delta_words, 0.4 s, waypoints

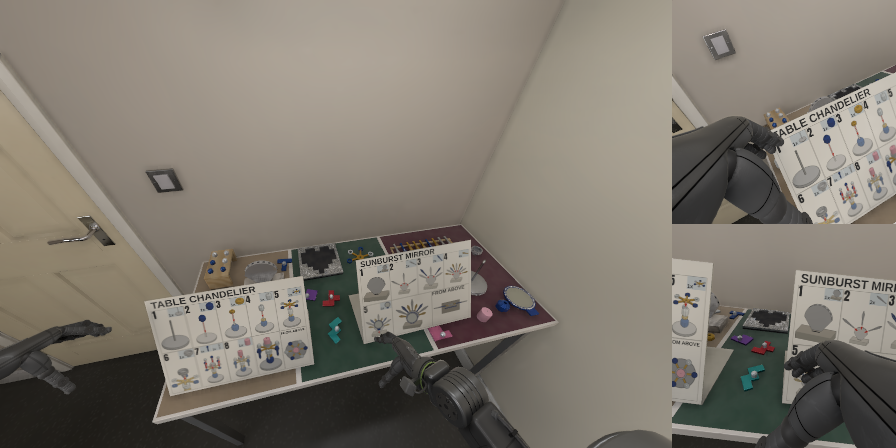R 115 621 211, -57 82 3, 5 0 100, 81, tips 13 -10 103, 18 89 104, 3 90 105, -11 90 102, -24 88 86. L -468 468 163, 43 90 7, 15 1 -99, 81, tips 13 10 103, 18 -89 104, 3 -90 105, -11 -90 102, -24 -88 86. Base. Head -9 40. Camera 809, 0 64 77, 100 -1 0

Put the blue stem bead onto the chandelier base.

R right 5 down 3 away 6 tipaway 0t500500500r500500500 L right 6 up 1 away 7 tipaway 0t500500500 B554429422
